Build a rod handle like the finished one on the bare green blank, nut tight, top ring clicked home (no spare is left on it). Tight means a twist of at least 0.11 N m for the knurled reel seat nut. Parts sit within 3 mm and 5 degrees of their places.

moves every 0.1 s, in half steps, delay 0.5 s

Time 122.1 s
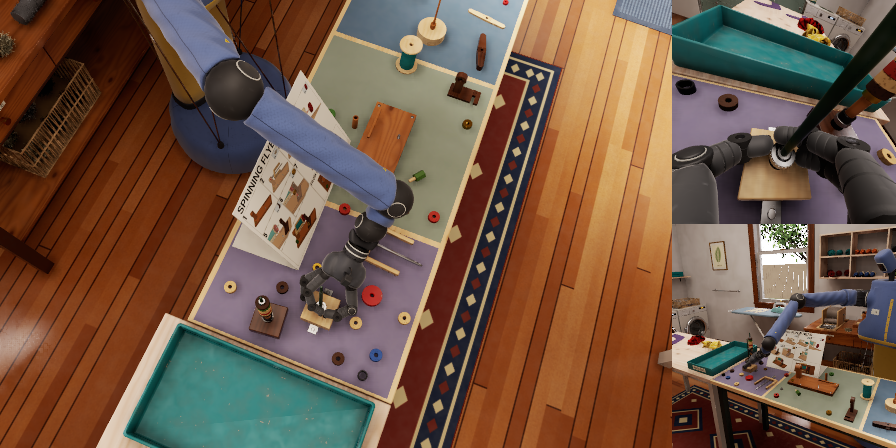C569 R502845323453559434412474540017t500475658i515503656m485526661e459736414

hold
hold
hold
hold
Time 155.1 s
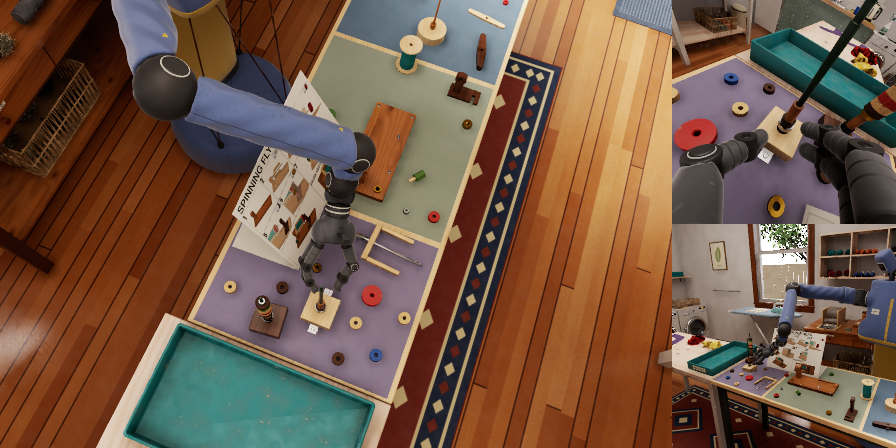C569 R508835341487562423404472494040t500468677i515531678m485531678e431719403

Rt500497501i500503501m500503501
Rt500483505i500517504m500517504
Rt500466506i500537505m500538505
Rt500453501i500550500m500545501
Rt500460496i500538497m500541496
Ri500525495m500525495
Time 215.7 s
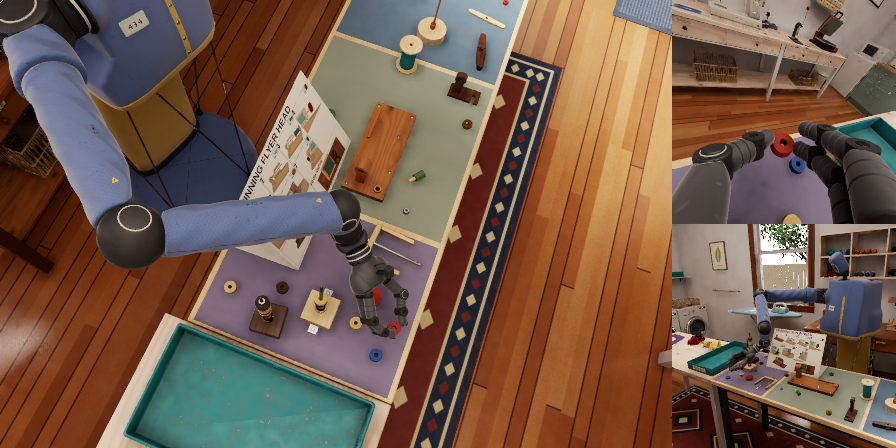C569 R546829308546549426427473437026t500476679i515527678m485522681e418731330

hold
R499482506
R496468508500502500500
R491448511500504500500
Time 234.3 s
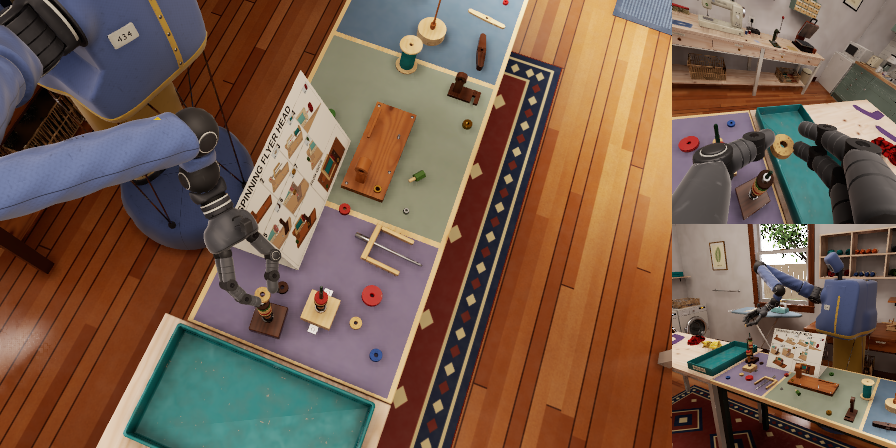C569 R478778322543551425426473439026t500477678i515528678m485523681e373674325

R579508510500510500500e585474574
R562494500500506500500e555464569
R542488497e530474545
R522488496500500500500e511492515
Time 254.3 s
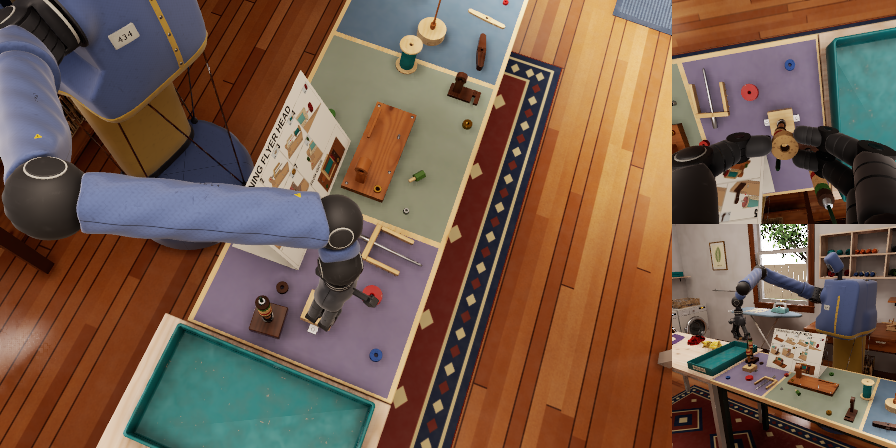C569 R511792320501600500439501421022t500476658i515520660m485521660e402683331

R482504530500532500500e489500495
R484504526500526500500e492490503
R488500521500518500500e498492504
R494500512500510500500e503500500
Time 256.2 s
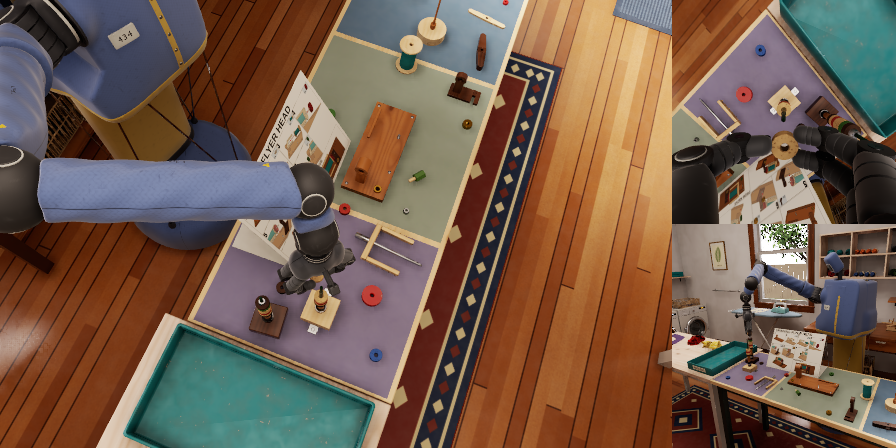C569 R502789330501600500408501461022t500476659i515520660m485521660e394677331

R507524493
R503518500
R498520504
R498526504
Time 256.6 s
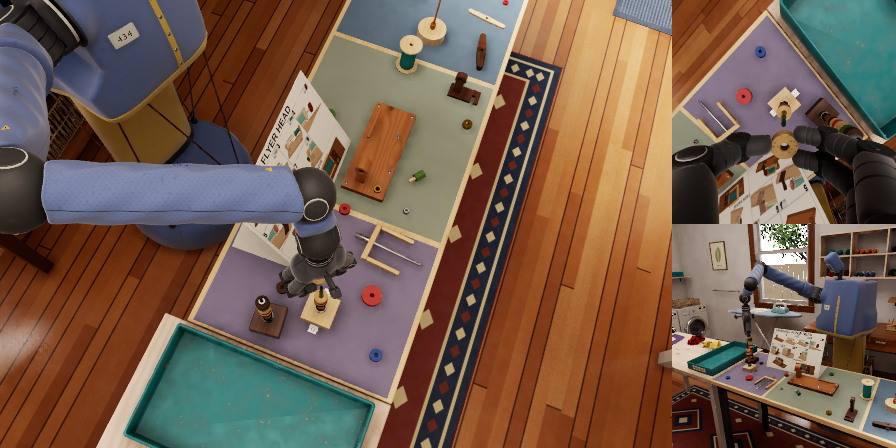C569 R504792327500600500408501461023t500475659i515520660m485521660e396679330

R500532503500500500500
R502536503
R502540503
R500540503
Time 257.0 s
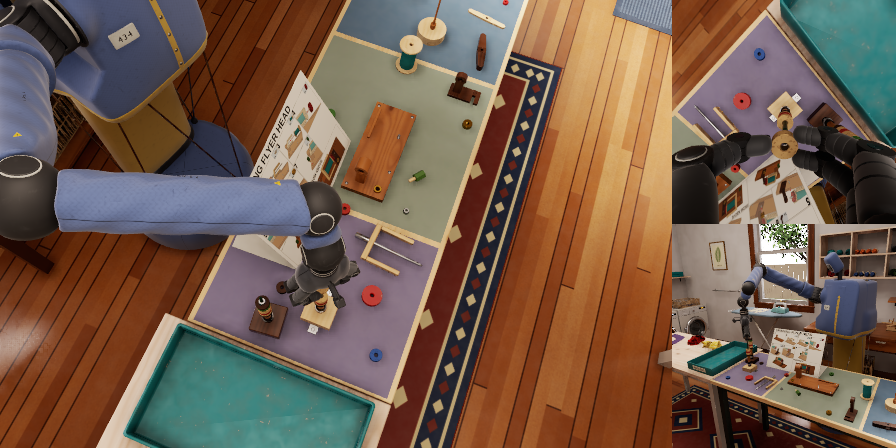C569 R505797326500600500408501461023t500475659i515520660m485521660e398683329

R500538503
R498536504
R500530503t500502499i500497499m500498500e510518497
R500518503t500502499m500498500
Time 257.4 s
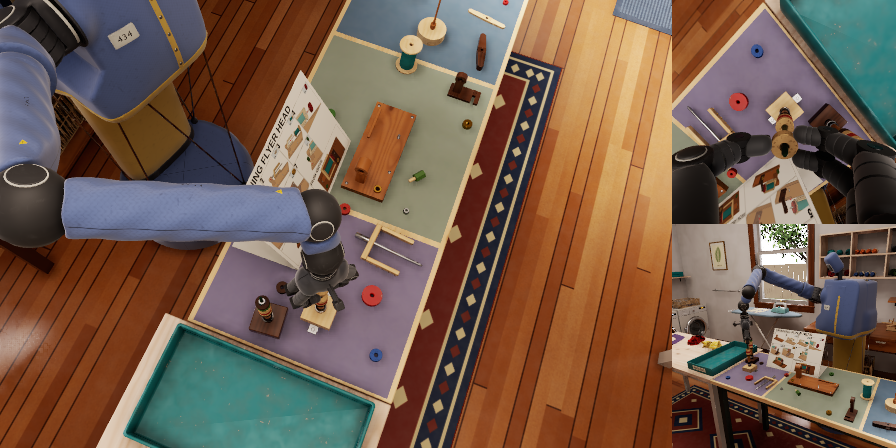C569 R505806326500600501408500461022t500475659i515520660m485521660e399687328

Rt500503500i500499500m500498501
R500500503t500501500m500500501
Rt500502499i500499500m500499500
Rt500503499
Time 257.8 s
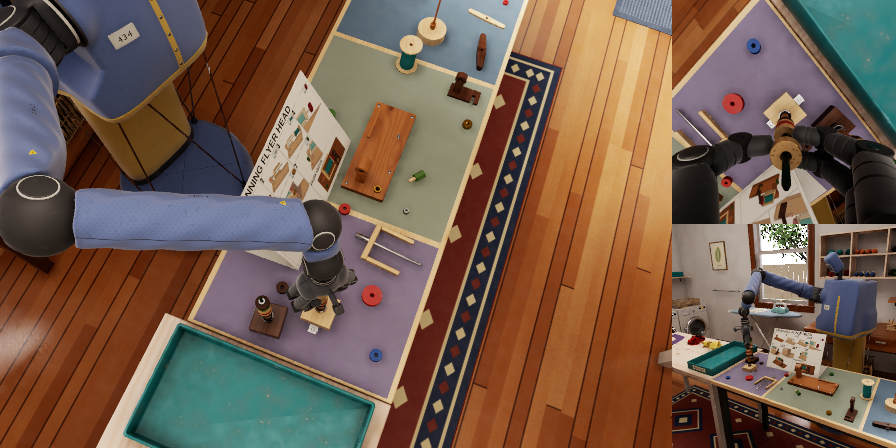C569 R505815326500600501408500461018t500477658i515518660m485518659e401692326

Rt500504499i500497500m500498500
hold
Rt500504499i500498500
R497498502i500498500m500499500
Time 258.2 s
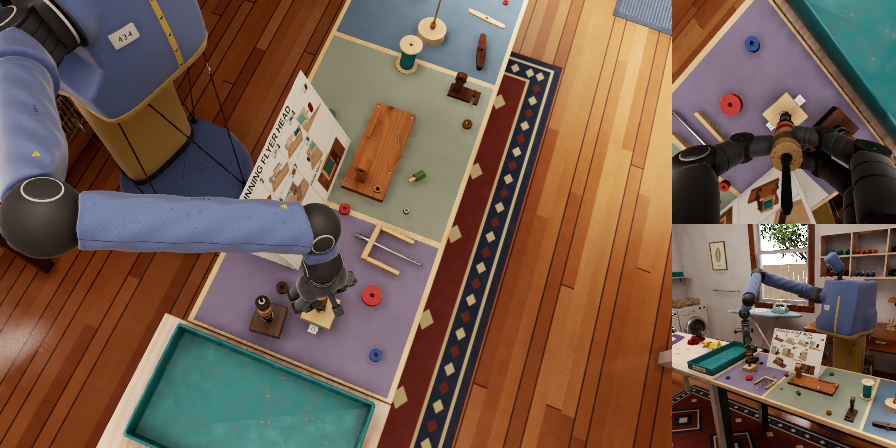C569 R505816326500600501408501461015t500479658i515516659m485517659e401692326

Rm500499500
Ri500500501
Rt500503499m500501501
Rt500502499
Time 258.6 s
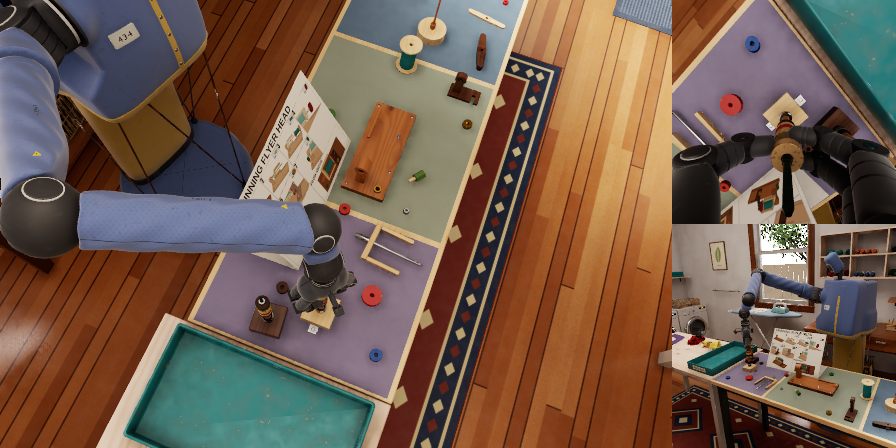C569 R505816326500600501408501461011t500480658i515513659m485515659e401692326

R500496503i500502501
hold
hold
hold
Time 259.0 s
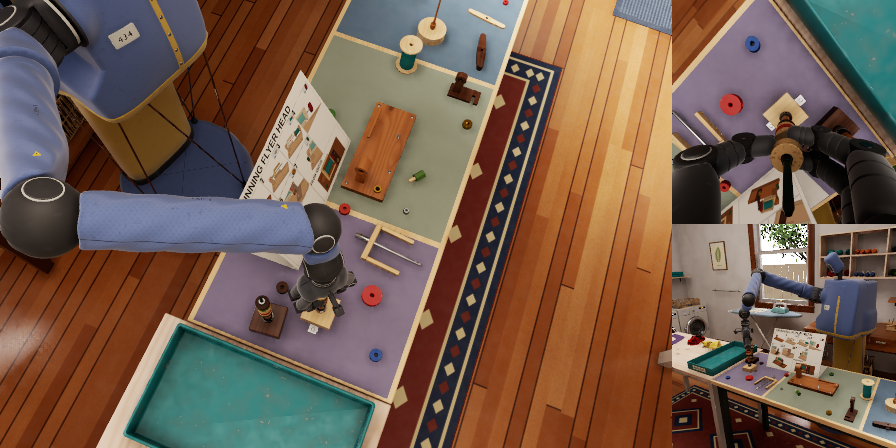C569 R505816326500600501408501461010t500480659i515512659m485514659e401692326

hold
hold
hold
hold
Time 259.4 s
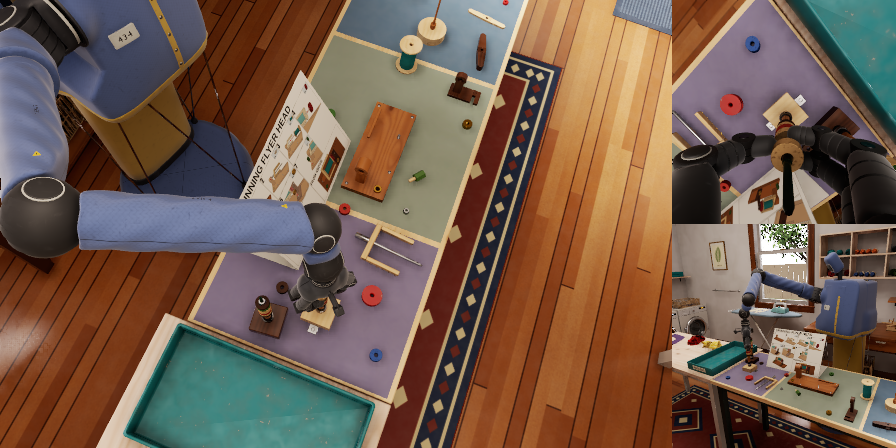C569 R505816326500600501408501461011t500480659i515513659m485514659e401692327

hold
Rt500501499i500501500m500502500
Rt500495500i500508501m500507501
R497498502t500489501i500515501m500514501
Rt500487502i500516501m500515501
Rt500491501i500514501m500513501
Rt500496500i500507500m500507500
Rt500499499i500502500m500502500
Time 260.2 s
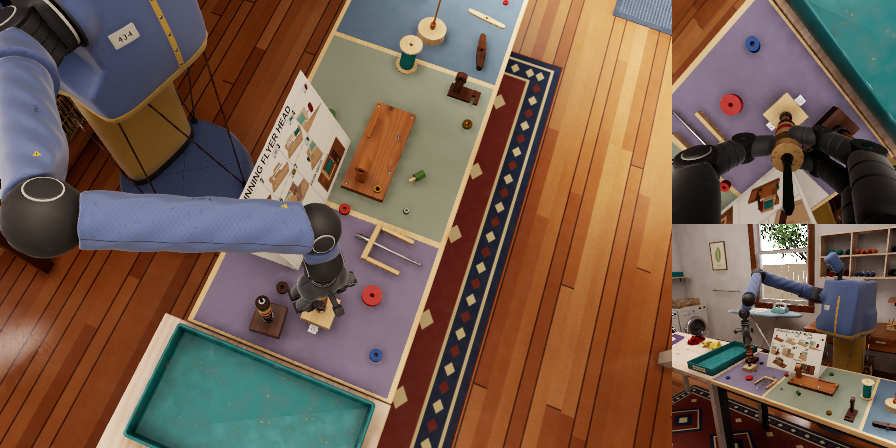C569 R505816326500600501408501461012t500480659i515514659m485516659e401692327

Rt500500499
Rt500500499
hold
hold
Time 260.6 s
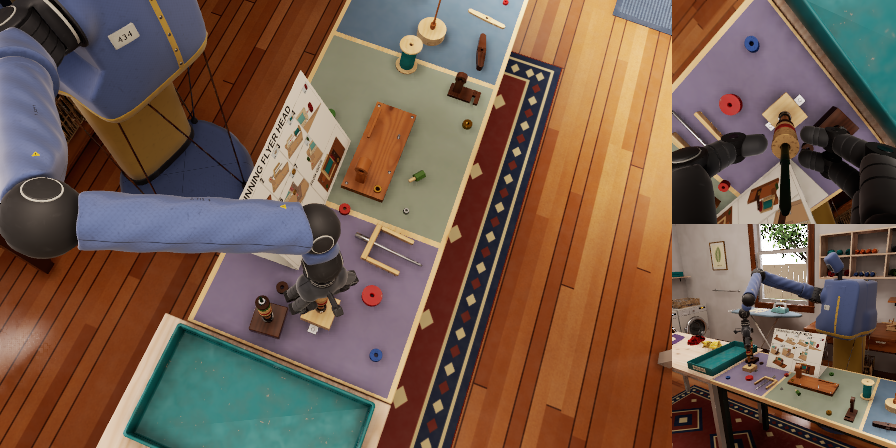C569 R505816326500600501408501461041t500468660i515531660m485531660e401692326

hold
R500480503
R500462503
R500436503
R498420504
R499410508
R501412514500498500500
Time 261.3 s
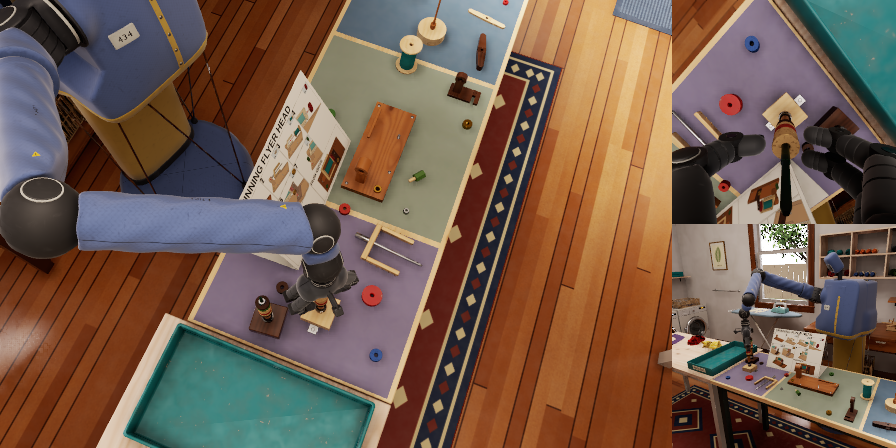C569 R505813326500600501408501461042t500467659i515532660m485532660e400691327

R501434539500486500500e506462523
R500464564500472503500
R501476583500464503500
R503476589500464500500
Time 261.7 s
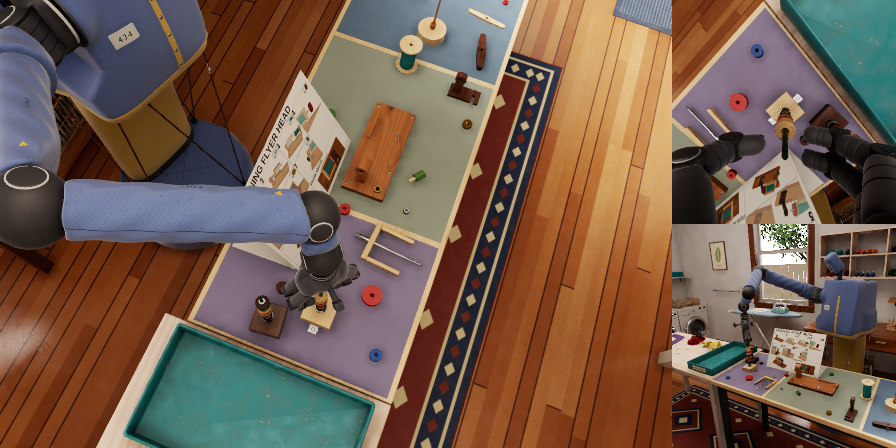C569 R504799326501600500408501461042t500467659i515532660m485532660e397683329

R502474592500464500500
R500474592500462500500
R501476593500462500500
R502476592501464502500e517476527
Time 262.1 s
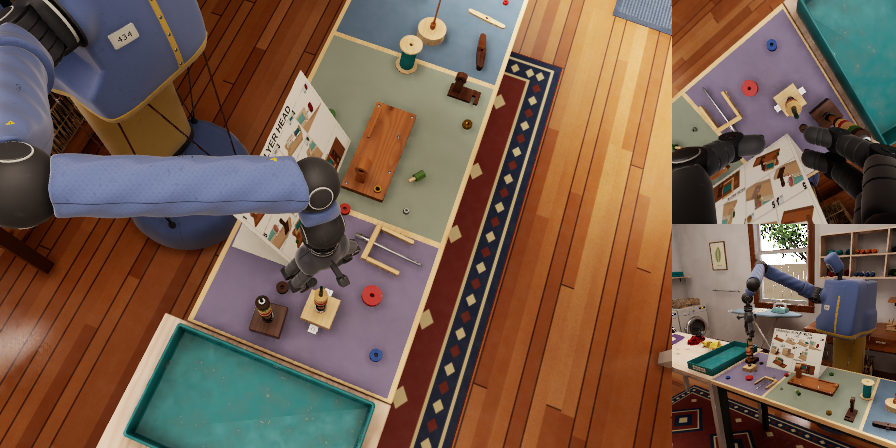C569 R505789338500600500416500445042t500467659i515532660m485532660e398675334

R503482594501464502500e523478528
R505486593501464502500e524482527
R506490594503464500500e527486527
R507496599502462499500
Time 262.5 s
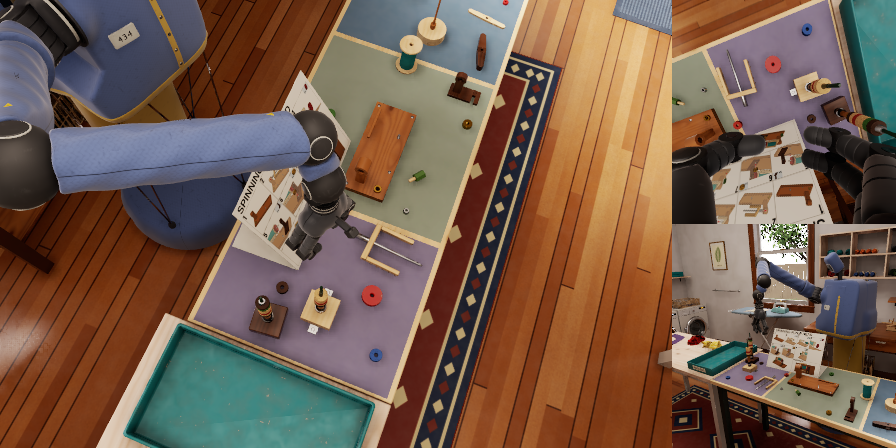C569 R505784358501600499435500424042t500467659i515532660m485532660e400669338

R508504600500462500500
R511510601500464500500
R515518603503464500500
R517524602503464500500
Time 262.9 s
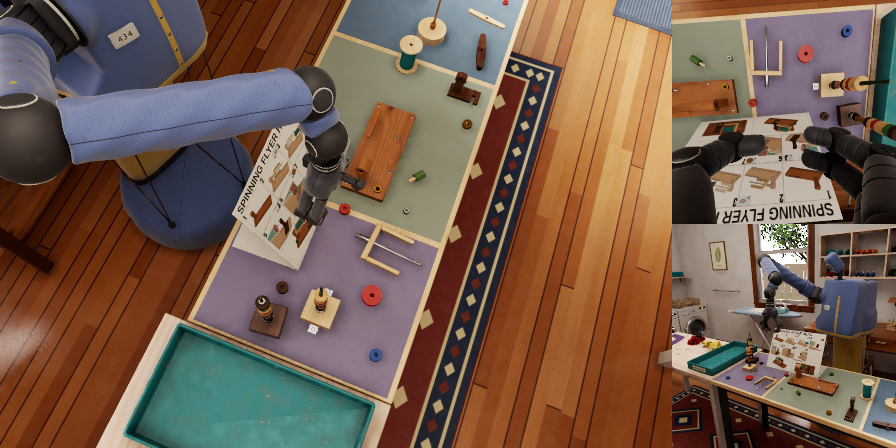C569 R506781380500600500461500408042t500467659i515532660m485532660e405664346

R518530603500466500500e559506541
R519536605500466500500e563508546
R521542601502466499500e564518545
R521546598502468499500
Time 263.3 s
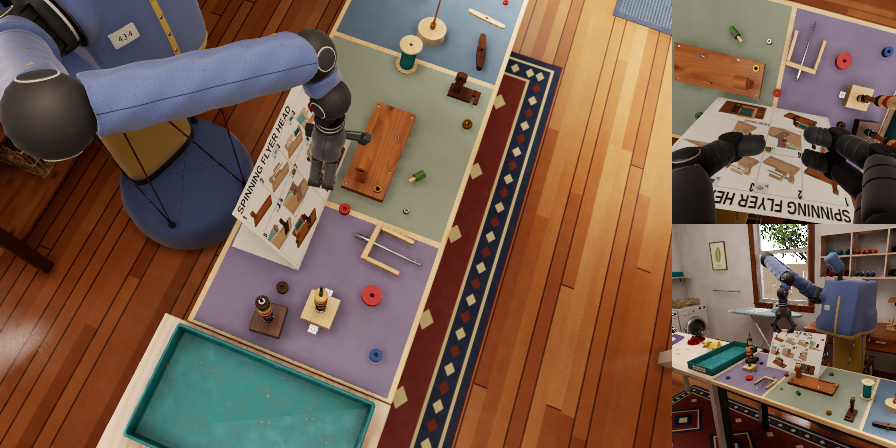C569 R508784399500600500485500401042t500467659i515532660m485532660e414662353

R521546598502468499500
R521544601502468499500
R520544599500470500500
R519546598500468500500
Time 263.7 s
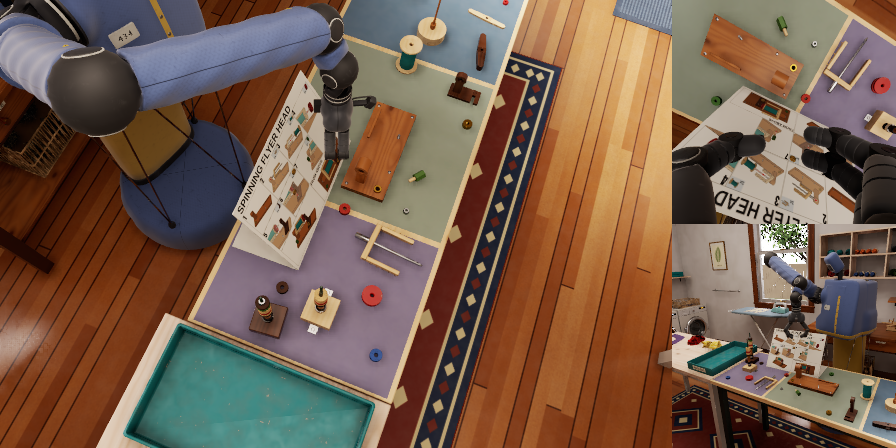C569 R513793423500600500514500401042t500467659i515532660m485532660e428664364

R519546595500466497500
R516548590500466497500
R507552579502468499500
R501558566502470499500
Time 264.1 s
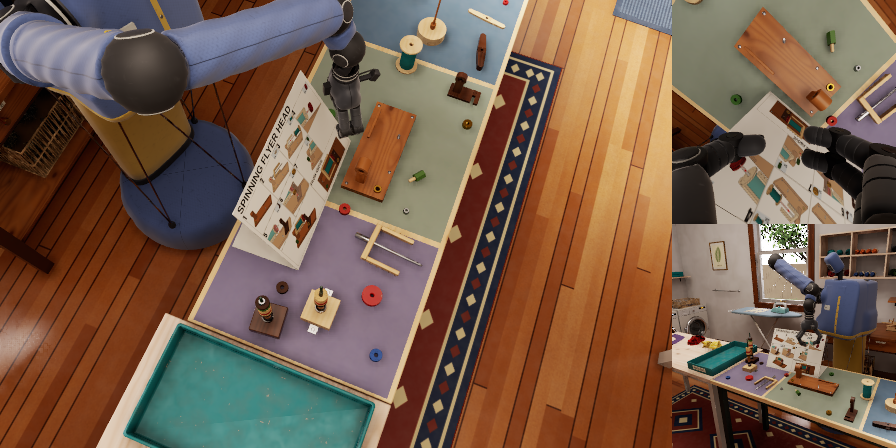C569 R517802442499600500535500406042t500467659i515532660m485532660e442669377

R488572555502472499500e540536538
R475586550500474500500e539544534
R466592539499476498500e537554520
R461594528500476497500e531554512
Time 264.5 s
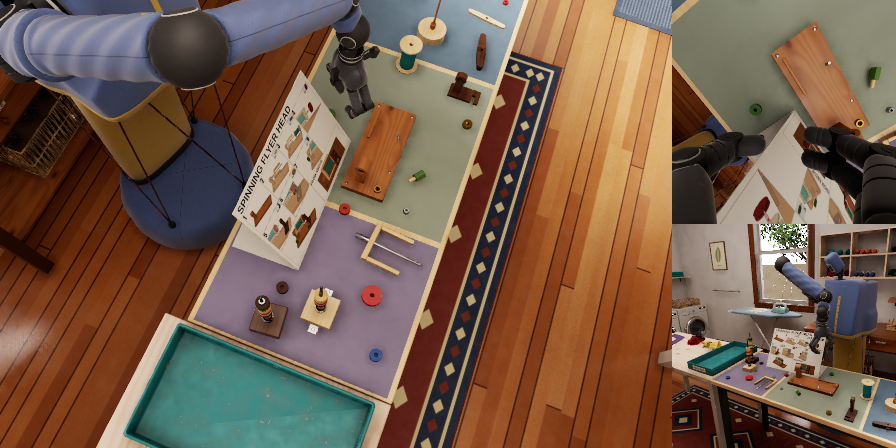C569 R520815463500600500559500420042t500467659i515532660m485532660e454674390

R462582520502476499500
R469568515500480500500
R480550510500488500500
R489536505
